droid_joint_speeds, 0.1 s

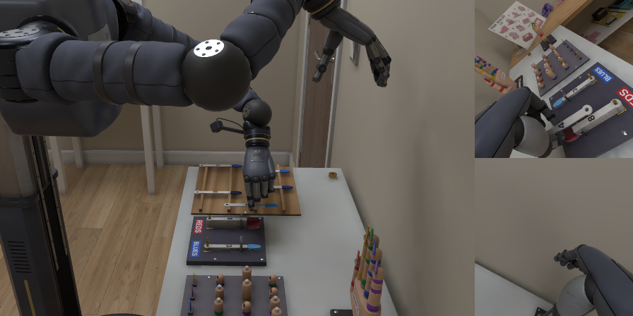R joints 93 21 -70 90 -122 95 -119, 608 -50 425, 0 0 -100, 100 0 0, 96, tips 15 -12 123, 21 106 124, 4 106 125, -13 107 122, -28 104 102. L joints 49 40 -78 103 80 -45 -37, 426 42 75, 2 -8 -100, -5 99 -9, 2, tips 15 -34 124, 16 -59 125, 6 -44 72, -10 -40 64, -22 -39 58. Torso joints 771. Camera 449 -951 699, -5 89 -45, 100 6 0

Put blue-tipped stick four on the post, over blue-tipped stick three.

[0.00, 0.00, 0.00, -0.01, 0.00, 0.00, 0.00, 0.00, 0.000, 0.000, 0.000, 0.000, 0.000, 0.000, 0.000, 0.000, 0.000, 0.000, 0.000, 0.000, 0.000, 0.000, 0.000, -0.06, -0.47, -0.10, 0.06, -0.68, -0.07, 0.73, 1.00, 0.000, 0.000, 0.000, 0.000, 0.000, 0.000, 0.000, 0.000, 0.000, 0.000, 0.000, 0.000, 0.000, 0.000, 0.000, 0.000]
